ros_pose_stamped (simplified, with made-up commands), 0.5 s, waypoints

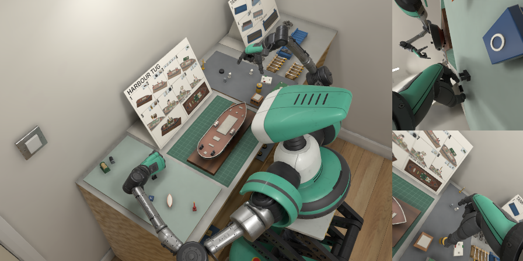R 468 -346 176, 1 1 -100, 100 -1 1, 72, tips 15 -12 123, 15 105 124, 6 44 74, -9 40 66, -21 39 60. L 600 220 22, 67 -47 -57, 57 82 0, 20, tips 16 -23 125, 16 -72 126, 6 -44 73, -10 -41 64, -21 -38 57. Base. Camera 26 771 1155, 35 -53 -77, -84 -55 0
right_pose: {position: {x: 0.4681, y: -0.3462, z: 0.1757}, orientation: {x: -0.709, y: -0.705, z: -0.005, w: 0.000}}
right_gripper: {position: 0.0720}
right_thumb: {thumb_x: 0.0151, thumb_y: -0.0123, thumb_z: 0.1230}
right_index: {index_x: 0.0151, index_y: 0.1055, index_z: 0.1236}
right_middle: {middle_x: 0.0063, middle_y: 0.0439, middle_z: 0.0743}
right_ring: {ring_x: -0.0095, ring_y: 0.0404, ring_z: 0.0664}
right_little: {little_x: -0.0212, little_y: 0.0393, little_z: 0.0596}
left_pose: {position: {x: 0.6002, y: 0.2197, z: 0.0215}, orientation: {x: 0.264, y: 0.847, z: -0.140, w: 0.440}}
left_gripper: {position: 0.0196}
left_thumb: {thumb_x: 0.0155, thumb_y: -0.0231, thumb_z: 0.1246}
left_index: {index_x: 0.0155, index_y: -0.0716, index_z: 0.1256}
left_middle: {middle_x: 0.0059, middle_y: -0.0438, middle_z: 0.0729}
left_ring: {ring_x: -0.0097, ring_y: -0.0409, ring_z: 0.0640}
left_little: {little_x: -0.0212, little_y: -0.0381, little_z: 0.0573}
base: {forward: 0.0000, left: 0.0000, turn_left: 0.000}

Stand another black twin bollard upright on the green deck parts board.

right_pose: {position: {x: 0.4681, y: -0.3463, z: 0.1757}, orientation: {x: -0.709, y: -0.705, z: -0.005, w: 0.000}}
right_gripper: {position: 0.0717}
right_thumb: {thumb_x: 0.0149, thumb_y: -0.0120, thumb_z: 0.1231}
right_index: {index_x: 0.0154, index_y: 0.1057, index_z: 0.1242}
right_middle: {middle_x: 0.0063, middle_y: 0.0437, middle_z: 0.0748}
right_ring: {ring_x: -0.0096, ring_y: 0.0400, ring_z: 0.0668}
right_little: {little_x: -0.0209, little_y: 0.0389, little_z: 0.0598}
left_pose: {position: {x: 0.5958, y: 0.2234, z: 0.0253}, orientation: {x: 0.264, y: 0.847, z: -0.140, w: 0.440}}
left_gripper: {position: 0.0197}
left_thumb: {thumb_x: 0.0145, thumb_y: -0.0230, thumb_z: 0.1246}
left_index: {index_x: 0.0154, index_y: -0.0718, index_z: 0.1254}
left_middle: {middle_x: 0.0061, middle_y: -0.0438, middle_z: 0.0743}
left_ring: {ring_x: -0.0097, ring_y: -0.0409, ring_z: 0.0660}
left_little: {little_x: -0.0214, little_y: -0.0392, little_z: 0.0593}
